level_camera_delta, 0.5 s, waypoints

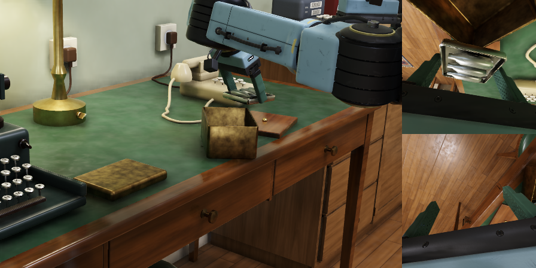R 347 245 1381, 0 100 0, -99 0 -16, 110. L 123 366 1526, 36 89 28, -64 1 77, 90. Camera 479, 1 30 96, 100 -4 0

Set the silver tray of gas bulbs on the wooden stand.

R500500500 L542518568499432501493
